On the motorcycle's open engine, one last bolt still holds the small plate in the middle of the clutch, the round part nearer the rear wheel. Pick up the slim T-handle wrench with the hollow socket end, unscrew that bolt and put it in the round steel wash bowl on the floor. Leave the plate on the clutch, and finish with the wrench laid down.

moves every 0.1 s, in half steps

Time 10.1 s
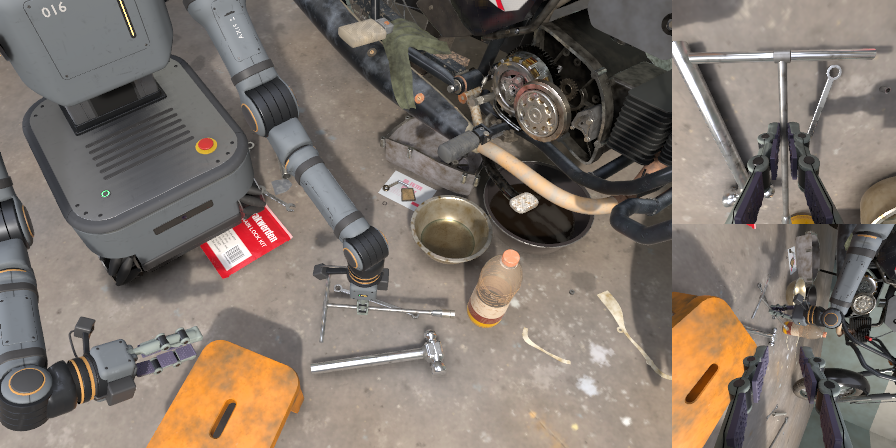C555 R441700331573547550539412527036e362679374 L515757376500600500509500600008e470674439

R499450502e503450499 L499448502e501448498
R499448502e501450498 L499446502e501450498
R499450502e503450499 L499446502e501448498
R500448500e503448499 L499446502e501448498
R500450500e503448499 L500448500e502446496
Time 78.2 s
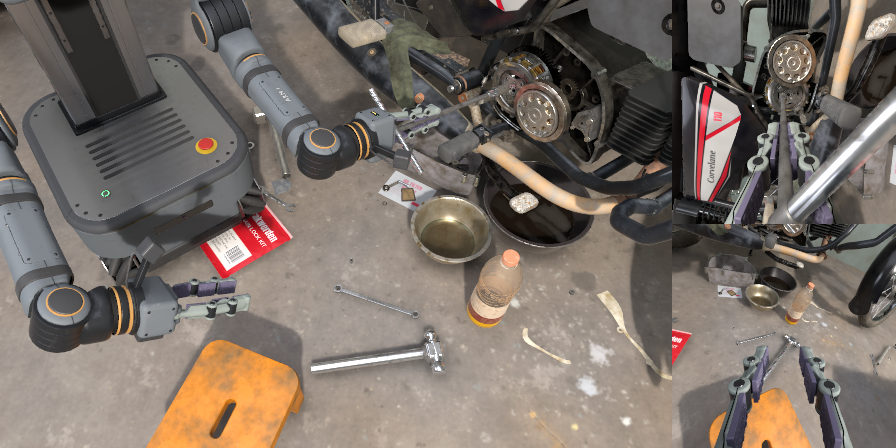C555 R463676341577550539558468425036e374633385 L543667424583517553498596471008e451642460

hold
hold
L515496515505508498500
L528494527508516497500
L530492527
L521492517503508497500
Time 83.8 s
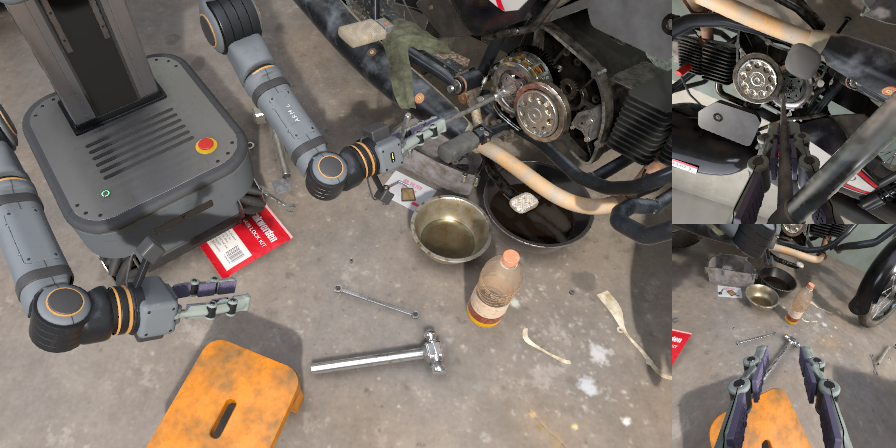C555 R462676341577550539558468425036e374633385 L546673424583505555447536577008e456639455

L488492504617506579500
L488492504618506581500
L486492503618506581500
L488490502617508579500
L488490502617508579500
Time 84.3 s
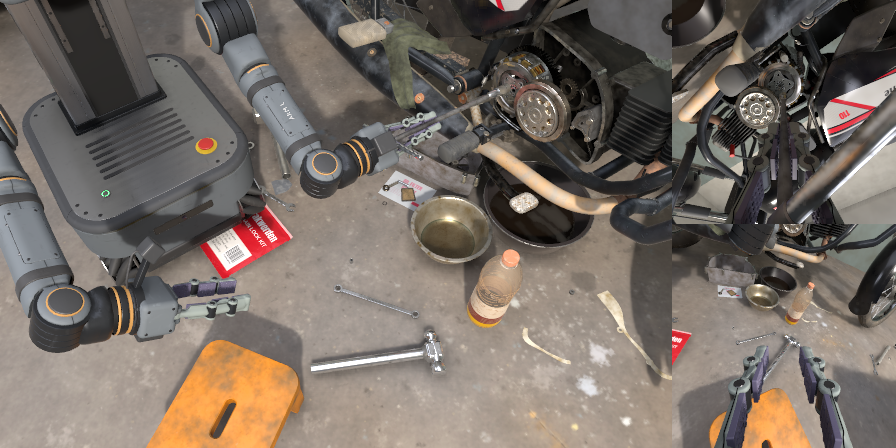C555 R463676341577550539558468425036e374633385 L543671424583507556461435565008e454640456

L492488503617510579500
L497490503618510581500
L499490502618510581500
L501490503619510579500
L501490503619512579500
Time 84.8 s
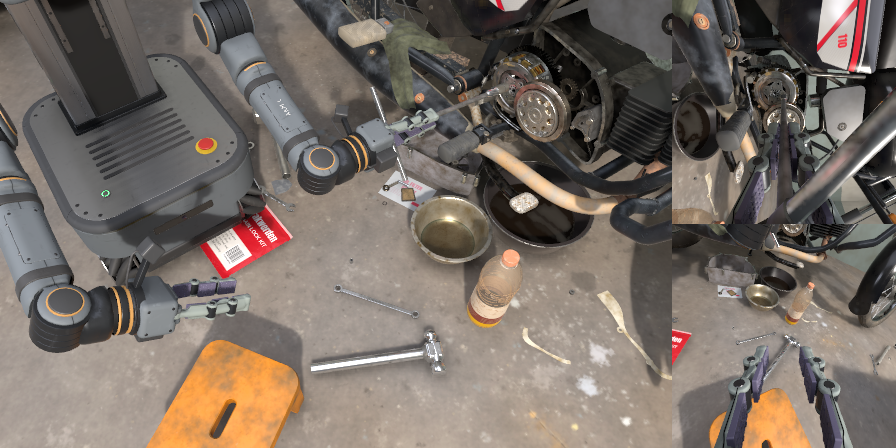C555 R463676341577550539558468425036e374633385 L542670424583507555518403486008e453641457

L501490503619514579500
L502490501616514580500
L502490501617514579500
L502490501617516579500
L502492501619516579500
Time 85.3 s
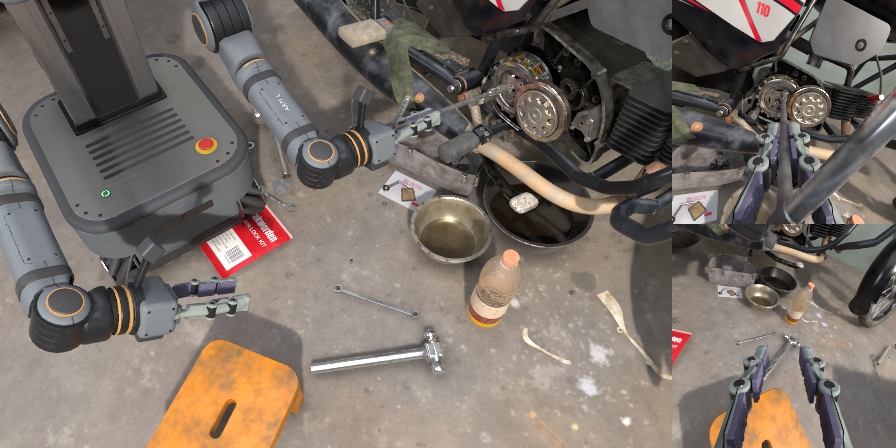C555 R463676341577550539558468425036e374633385 L543668424584510553554473420008e452641459

L502492501619518579500
L500492500619518579500
L500492500616518580500
L500494500617518579500
L502494501617520579500
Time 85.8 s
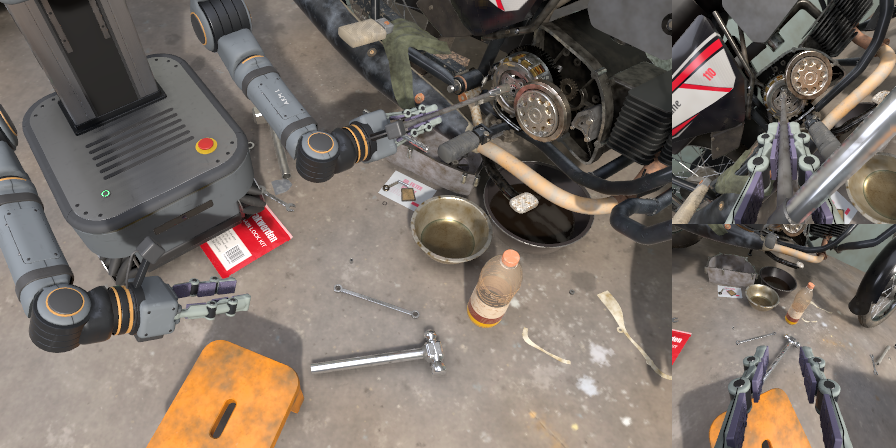C555 R463676341577550539558468425036e374633385 L543667423584514552528572436008e451642460

L502494501612520574500
L501494503577514554500
L499496502541506528500
hold
hold
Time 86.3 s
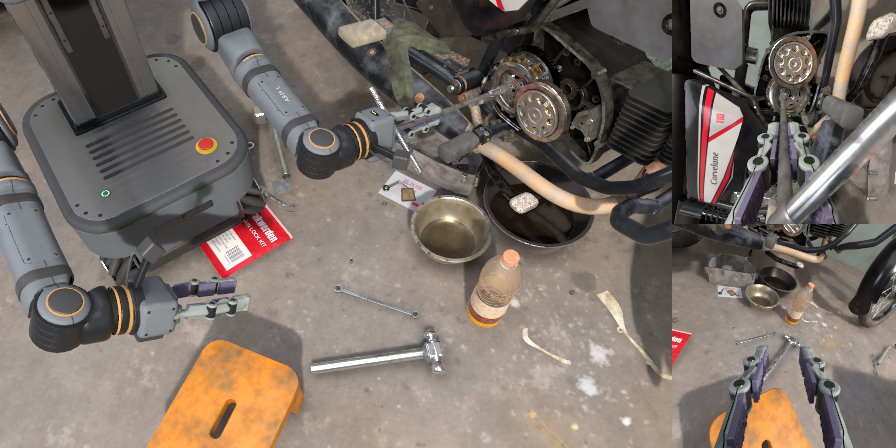C555 R463676341577550539558468425036e374633385 L543666424584516552499596473008e451642461

L500498500
L503498503500502500500
L514498514503508499500
L524496525505512498500
L527496524505510498500
L522496515
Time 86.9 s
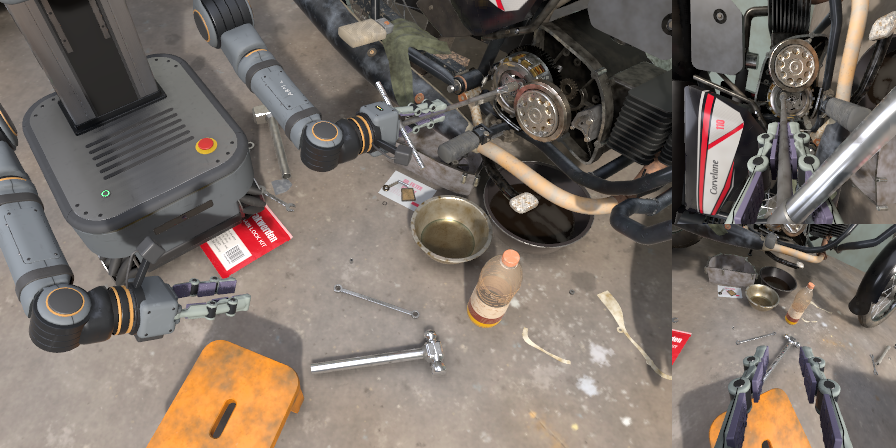C555 R463676341577550539558468426036e374633385 L546666426587514548498597475008e451643465

L512496507
L507498505
L503502503502502501500
L501504503503502503500
L501508503497502501500
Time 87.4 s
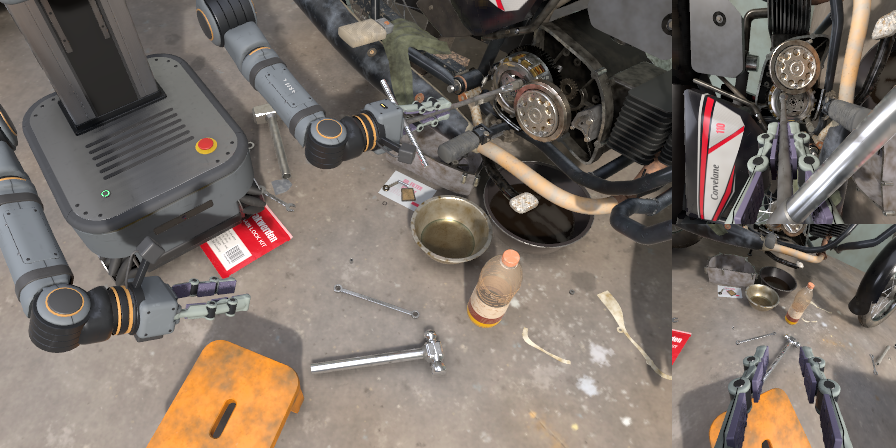C555 R462676341577550539558468425036e374633385 L548666427587514547497597476008e452643466

L501508503492502499500
L503508503494500498500
L504510502500500500500
L507512499504496500500
L509514495505494498500
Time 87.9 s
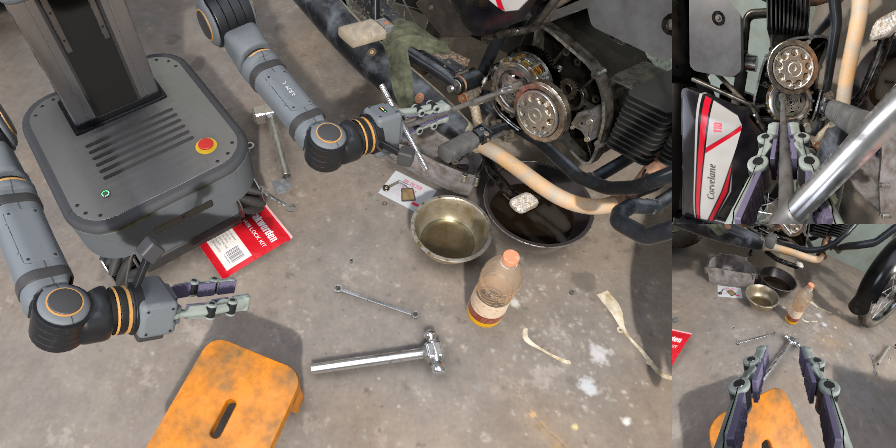C555 R462676341577550539558468425036e374633385 L548668427587513548499597476008e453643465

L512518492505490493500
L514518493506490492500
L512512496
hold
L507500505500500500500
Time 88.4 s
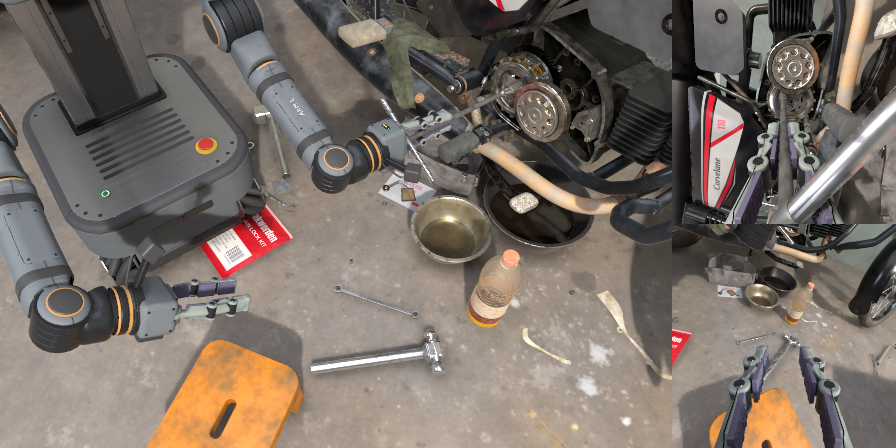C555 R463676341577550539558468425036e374633385 L549671424585507553505598480008e457640457

hold
hold
L501488509496504505500
L495476513492508510500
L491470518491510511500
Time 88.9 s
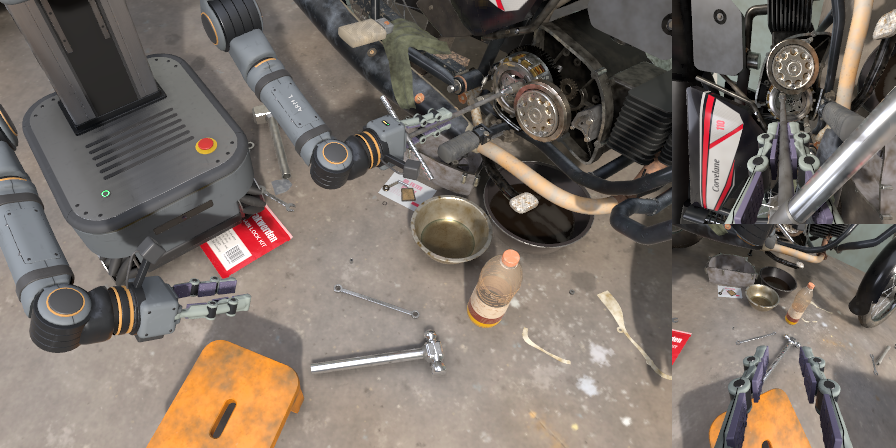C555 R463677341577550539558468426036e374633385 L549670425585510551502597478008e455641460

L492470518492510508500
L495478513
R499498502 L499488508499504502500
L500500504503502503500
L501504503
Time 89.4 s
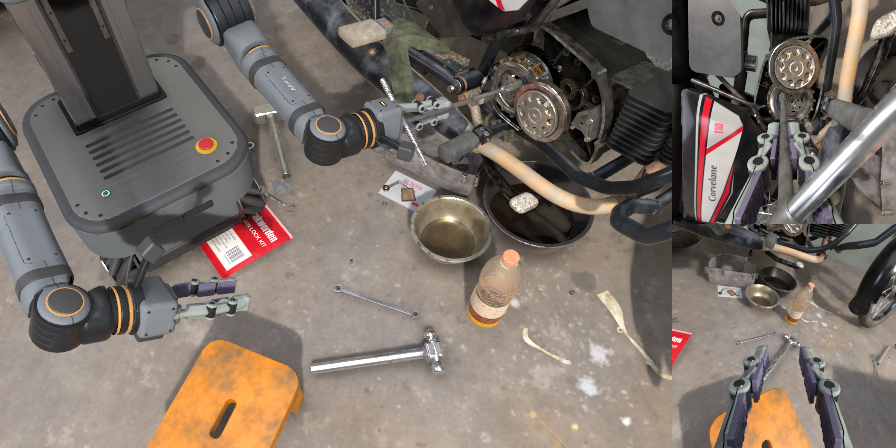C555 R462676341577550539558468425036e374633385 L548666428587515546496597475008e452643467

L501508503498500499500
L502508501493500497500
L503510499494500498500
R500498500 L505512498500498500500
L504514495504496500500
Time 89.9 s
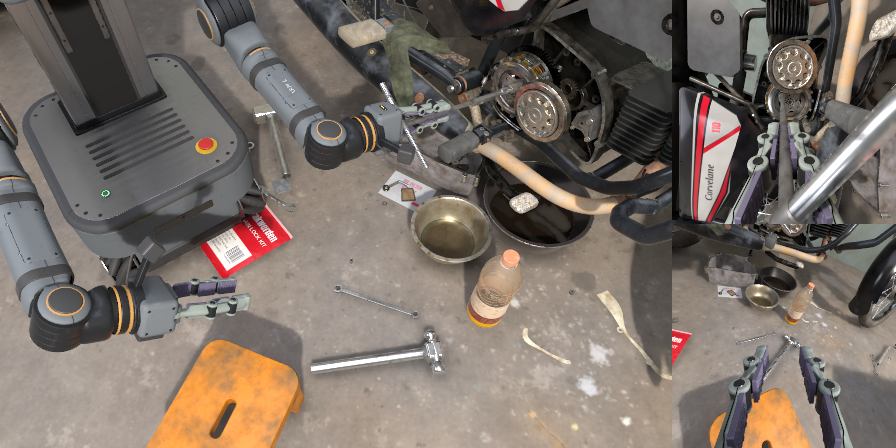C555 R463676341577550539558468426036e374633385 L548668427587514547498597474008e453643466

L508514492505494498500
R499498502 L508514490505492493500
L511512489505490493500
L508508492
hold
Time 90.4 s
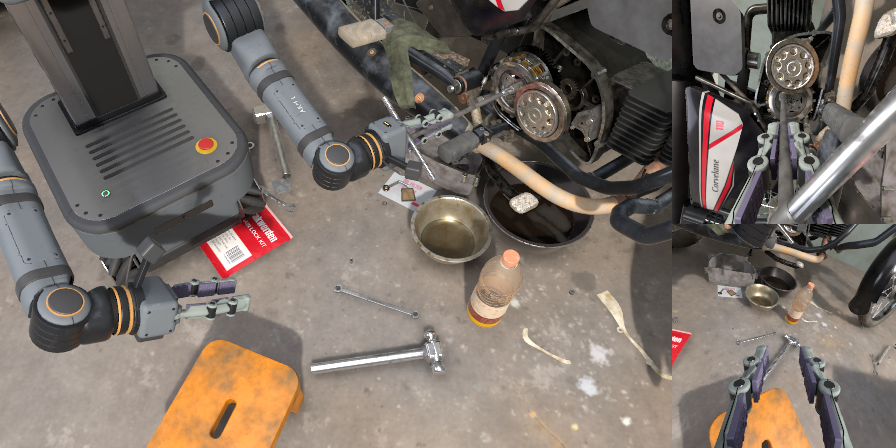C555 R463677341577550539558468425036e374633385 L550671425585507553504598479008e457640458

hold
hold
L503504499464496472500
L504508500427494446500
L504508500399492426500
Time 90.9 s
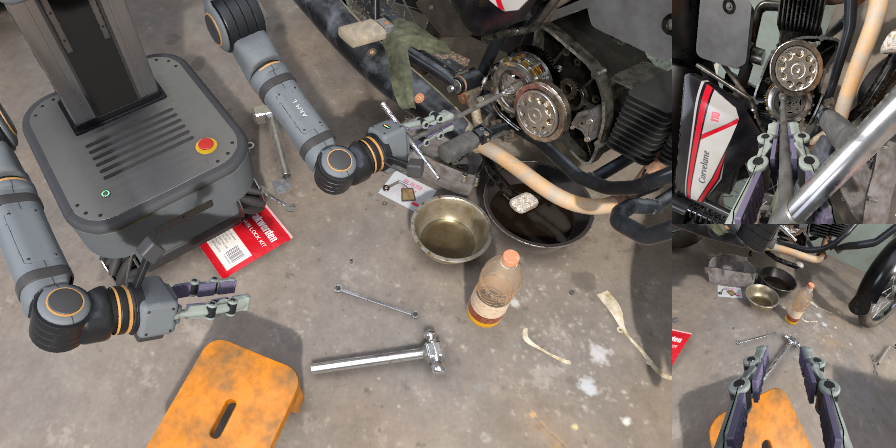C555 R462677341577550539558468425036e374633385 L550672425584505554518591463008e459639456

L502502501391494424500
L499498502386496425500
L498498504386498425500
L498498504387498423500
L499498502389496424500
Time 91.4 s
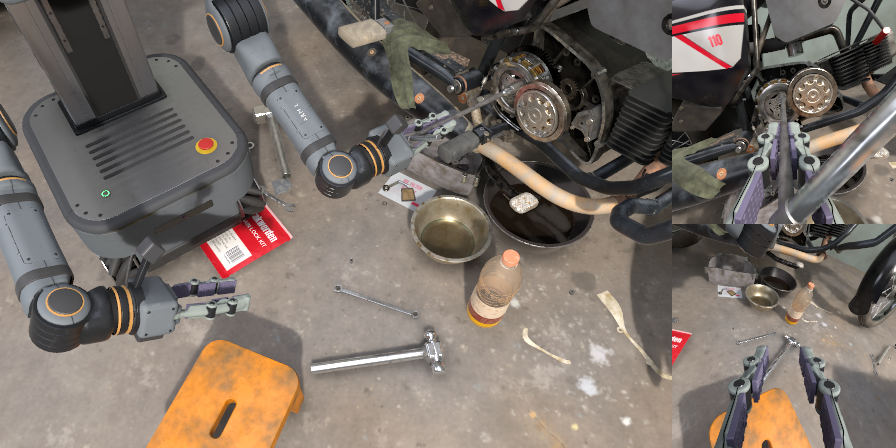C555 R462676341577550539558468425036e374633385 L550673425584502554553513416008e459638455

L499498502388496426500
L499498502388496426500
L497500503387496423500
L499500502387496423500
L499500502387496423500
